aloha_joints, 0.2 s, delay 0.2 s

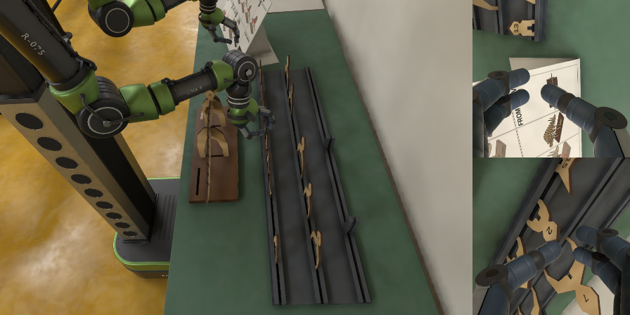R joints -31 3 86 -14 -102 -5, 481 -40 108, 47 9 -88, 67 61 42, 13, tips 0 1 140, 12 32 147, -12 29 147. L joints 38 -11 106 -6 -102 -38, 375 410 137, 50 1 -87, -87 -1 -50, 11, tips 0 -1 140, 12 -29 147, -12 -29 147. Torso joints 817. Base. Camera 451 -653 810, -6 59 -80, 100 0 -7
[0.655, -0.197, 1.843, -0.112, -1.785, -0.663, 0.09, 0.000, -0.001, 0.140, 0.012, -0.029, 0.147, -0.012, -0.029, 0.147, -0.533, 0.052, 1.493, -0.246, -1.775, -0.093, 0.10, 0.000, 0.001, 0.140, 0.012, 0.032, 0.147, -0.012, 0.029, 0.147, 0.817, 0.000, 0.000, 0.000]

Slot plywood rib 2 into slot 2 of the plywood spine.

[0.655, -0.197, 1.842, -0.112, -1.785, -0.663, 0.09, 0.000, -0.001, 0.140, 0.012, -0.029, 0.147, -0.012, -0.030, 0.147, -0.535, 0.071, 1.383, -0.241, -1.687, -0.068, 0.10, 0.000, 0.001, 0.140, 0.012, 0.033, 0.147, -0.012, 0.029, 0.147, 0.817, 0.000, 0.000, 0.000]
